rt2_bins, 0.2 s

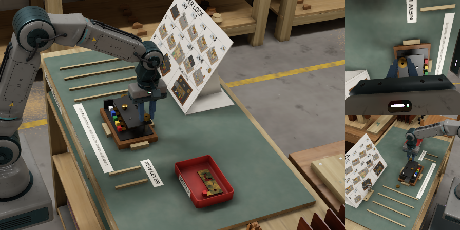R 512 -31 983, -1 0 -100, -100 5 1, 24. Base. Camera -87 -1337 2104, 37 70 -61, 90 -43 6

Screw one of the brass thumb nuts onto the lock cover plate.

0 128 128 126 128 128 128 222 128 128 128
